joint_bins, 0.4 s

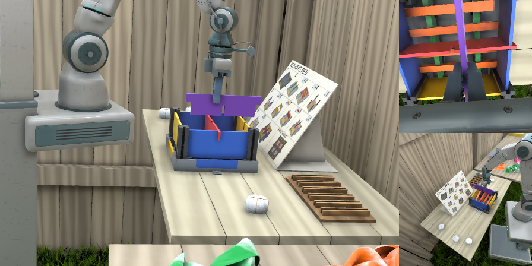R joints 6 16 -31 125 12 42 -24, 383 -211 190, -1 0 -100, -35 -94 0, 5. Torso joints 544. Base. Camera -481 -1554 544, 50 82 -28, 86 -50 8

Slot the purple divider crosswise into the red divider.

120 124 131 144 127 114 137 0 128 128 128 128
